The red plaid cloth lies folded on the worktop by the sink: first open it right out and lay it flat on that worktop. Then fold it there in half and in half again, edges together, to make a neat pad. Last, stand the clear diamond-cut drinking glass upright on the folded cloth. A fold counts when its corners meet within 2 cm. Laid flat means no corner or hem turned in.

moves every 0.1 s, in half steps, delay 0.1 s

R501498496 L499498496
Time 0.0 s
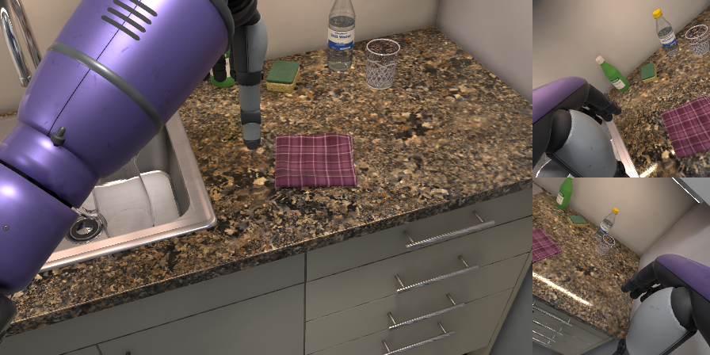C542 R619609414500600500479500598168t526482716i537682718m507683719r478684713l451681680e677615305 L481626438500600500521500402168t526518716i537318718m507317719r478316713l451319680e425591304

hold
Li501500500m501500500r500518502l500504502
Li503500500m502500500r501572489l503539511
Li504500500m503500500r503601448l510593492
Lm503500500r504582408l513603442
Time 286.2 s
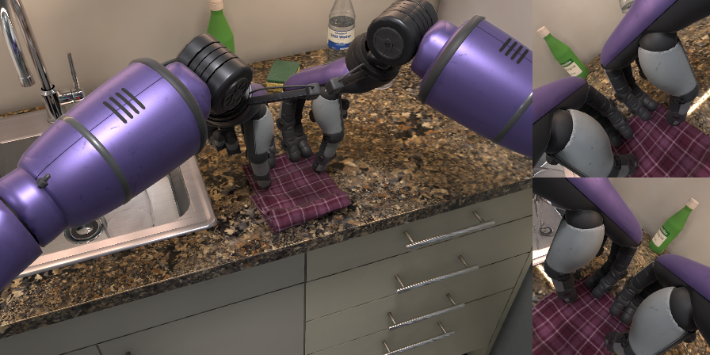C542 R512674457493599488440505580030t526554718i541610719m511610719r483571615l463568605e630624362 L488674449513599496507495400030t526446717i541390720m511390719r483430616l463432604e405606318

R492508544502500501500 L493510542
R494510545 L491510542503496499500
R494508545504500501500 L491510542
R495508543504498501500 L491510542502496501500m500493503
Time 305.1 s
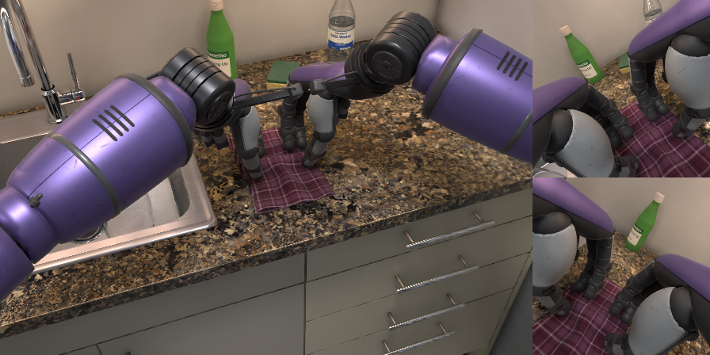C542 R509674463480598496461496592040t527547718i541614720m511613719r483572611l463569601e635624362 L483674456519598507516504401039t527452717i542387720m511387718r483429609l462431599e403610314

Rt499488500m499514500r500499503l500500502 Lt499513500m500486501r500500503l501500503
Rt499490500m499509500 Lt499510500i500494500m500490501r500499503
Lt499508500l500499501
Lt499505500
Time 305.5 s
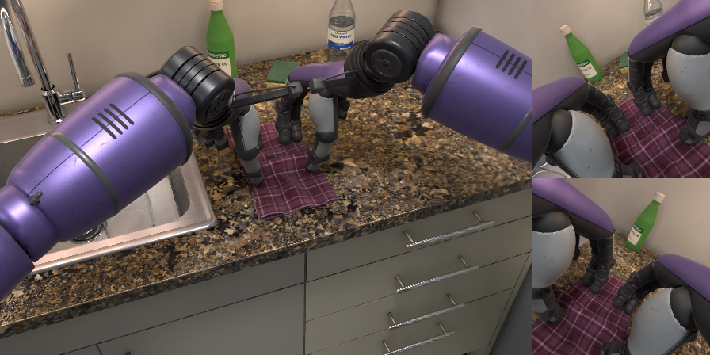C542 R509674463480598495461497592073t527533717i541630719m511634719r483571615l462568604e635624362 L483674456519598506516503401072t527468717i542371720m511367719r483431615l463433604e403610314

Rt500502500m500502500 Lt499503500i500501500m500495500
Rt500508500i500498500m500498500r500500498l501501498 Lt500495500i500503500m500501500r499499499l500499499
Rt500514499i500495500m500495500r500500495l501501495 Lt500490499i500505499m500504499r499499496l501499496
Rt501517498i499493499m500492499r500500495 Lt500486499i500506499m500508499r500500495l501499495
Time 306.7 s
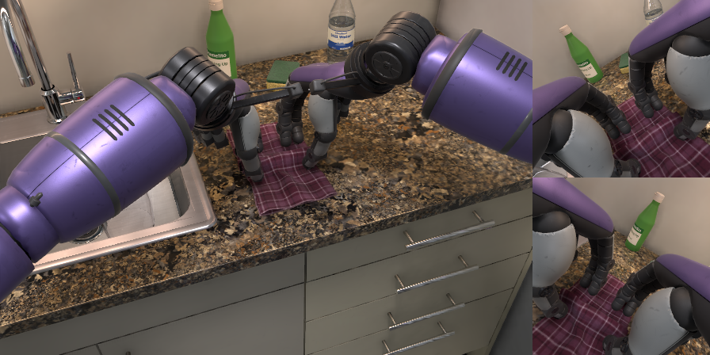C542 R509674463480598496461496592053t527546716i542623719m511628718r483572602l462571593e635624362 L483674456519598507516504401055t527457717i541378719m511372718r483428603l462429593e403610314

Rr500499505l501499504 Lr500501505l501501505
Ri500501500r500499505l501499504 Lr500501505l501501504
Rr500499504l501499504 Lt499503501r500501504l501501503
Rt500497501r500499503 Lm500500501r500500503l501501503
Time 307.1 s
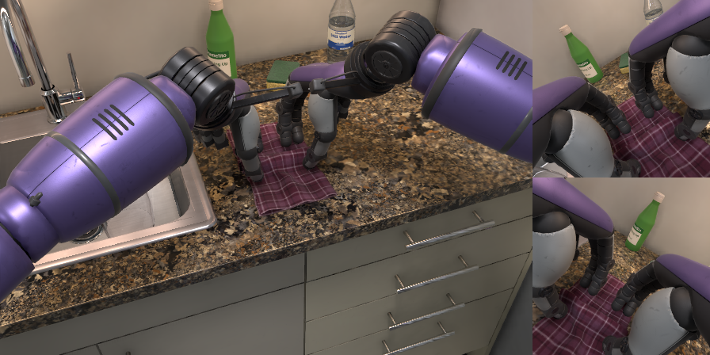C542 R509674463480598495461496592054t527545717i541623719m511628718r483571608l463570598e635624362 L483674456519598507516504401056t527457717i541378719m511372718r483429608l462430598e403610314

Rr500500502l500500502 Lr500500503
Rr500500502 Ll500500502
R502502494t499498500i500499500 L499504496t499501500i500501500m500501500
R502492494r500500499 L499494496r500500499l501500499
R501486496l501500499 L499486496r500500498e512490515
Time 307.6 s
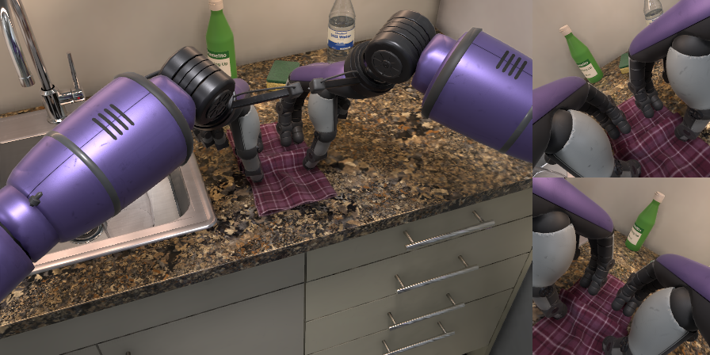C542 R509674463480598495461497592055t527544717i541623719m511628718r483571612l462569601e635624362 L483674456519598507516504401056t527458717i541378719m511372719r483429613l462431602e403610314

R501486498t500497500i500501500m500496500r500500503l501500503 Ll501499498
Rm500496500 Lt500502500i500497500m500503500r500500504l500500503
Rm500498500l500499503 Lr500500504
Rm501500501
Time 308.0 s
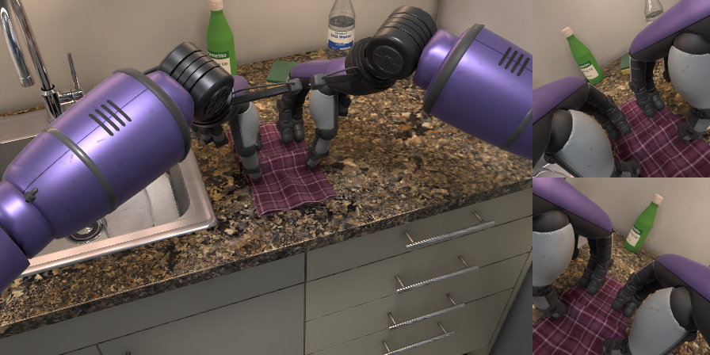C542 R509672463480598495461497592057t526541717i541623719m511625718r483571614l463569604e635624362 L483672455519598507516504401056t527459717i541378719m511374719r483429612l463431601e402609315

R499498496t500504500i500496500m501495501 L503498497t500496500i500505500m500505500r500500501
R502496490m500491500 L503496491i500509500
R502498488i500496500m500495500 L504496489t500496500i500503500m500504500
R505500487t500503500i500496500m500496500 L503498486t500496500i500503500m500504500
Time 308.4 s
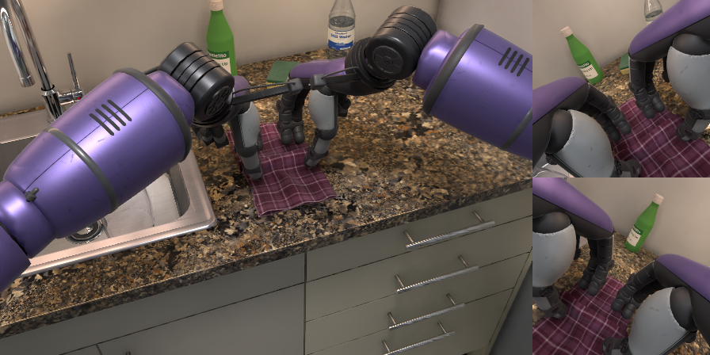C542 R509672462480598495461497592050t526543717i541620719m511619719r483571615l462568605e636624362 L483672455519598506516503401050t527457717i541381719m511380719r483429615l463431604e402609315

R503498486i500496500 L504500489m500504500
R502498488t500503500i500497500 L502500488500500500500t500496500
R502498490500500500500t500503500i500498500 L504498489i500500501
Rt500501500m500498500l501500499 Lt499500500
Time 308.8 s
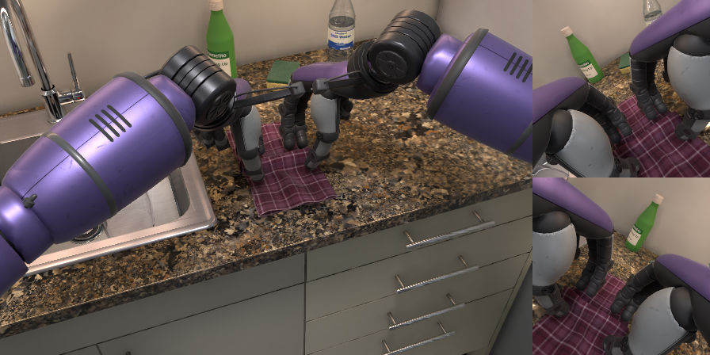C542 R510672460480598496461496592043t527546717i541616719m511615719r483571615l462568605e637626361 L484672453519598507516504401042t527453718i541384719m511384719r483429615l463431604e401610313

R501496496m499500500l501500500 Lt500498500i500501500m500501500
Rt500501500i500499500m500499500l501500499 Lt499500500
Rt500500501i500500501m500501500l501500500
R499500496t500501500i500499500m500499500 L499500497
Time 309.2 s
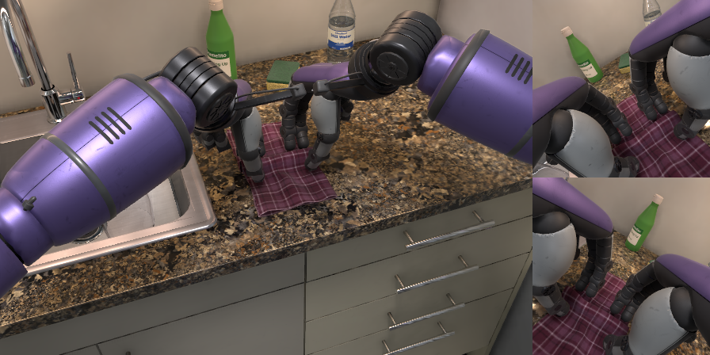C542 R510672460480598496461496592041t527547717i541615719m511615719r483571615l463568604e638626361 L484672452519598507516504401040t527451718i541385719m511385719r483429615l463431604e401610313

R499506496i500501500m500501500l500500501 L499504497502500501500
R501510498 L501510496
R501512498i500501500 L501514496
R501510498502500501500 L501512496
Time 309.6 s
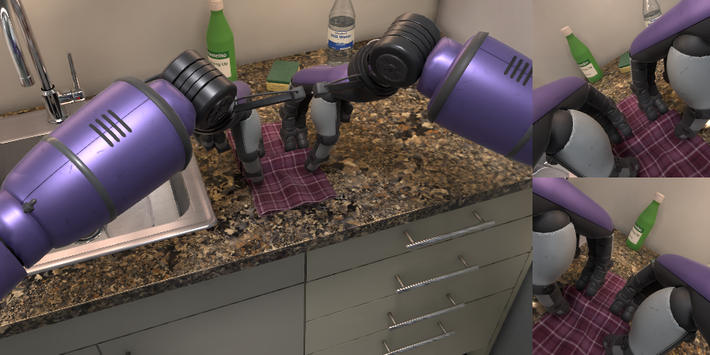C542 R510674459480598495461497592040t527548717i541615720m511615719r483571615l463568605e637626360 L484673452519598507516504401040t526451718i541385719m511385719r483429615l463431604e401611313

R501508496l500500499 Lt501500500
Lm500499501
Rt499500501
Rm500501501
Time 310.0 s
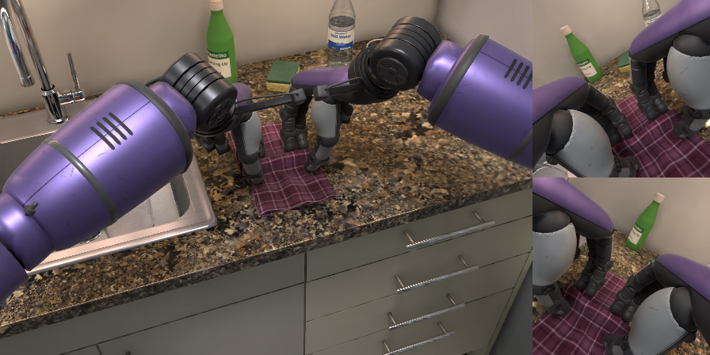C542 R510674459480598496461496592040t527549717i541615719m511615719r483571615l462568604e638627360 L484674452519598507516504401039t526451717i541385719m511385719r483429615l463431604e401611313

Rt499504501i500495500m500496501 Lt500497500i500504500m500504500
R501510498502500501500t499505500 L501510498502500501500
Rt500506500i500495500m500495500 Lt500497500i500504500m500504500
R501512496502500501500t500506500i500495500m500494500 Lt500497500i500504500m500504500
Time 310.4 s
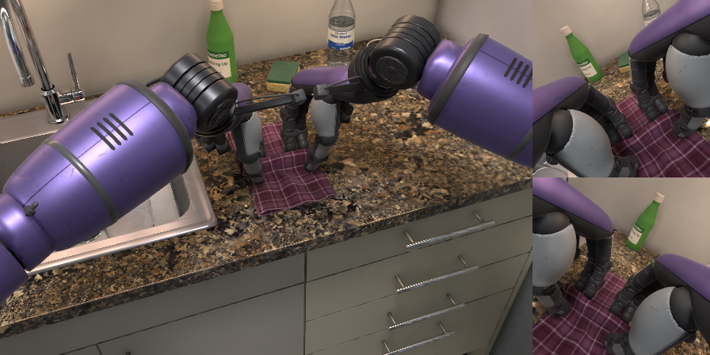C542 R510674460480598496461495592033t527552718i541611720m511612720r483571615l462568604e637627360 L484674452519598508516505401034t527449717i541388719m511389719r483429615l463431604e401611313

Rt499505500i500495500 Li500504500
Rt499505500i500494500m500495500 Lt499497501i500504500m500504501
Rt499505500i500494500m500495500 Li500505500m500503501
Rt499505500i500494500m500495500 Lt499497500i500505500m500504500
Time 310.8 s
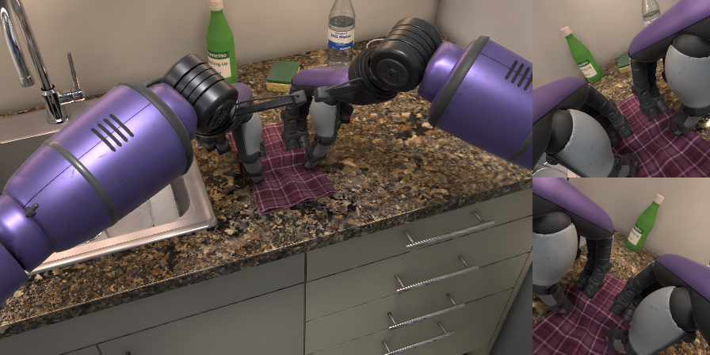C542 R510674459480598497461495592020t527559718i542605720m511605719r483571615l462568604e638627360 L484674452519598508516505401026t527446717i541393719m511393719r483429615l463431604e401611313

Rt499505500i500494500m500495500 L499512496t499495500i500505500m500505500
Rt499505500i500494500m500495501 Lt499495500i500505500
Rt499505500i500494500m500496501 Lt499495500i500505500m500504501
Rt499506499i500494499m500496500 Lt499495500i500505500m500504501
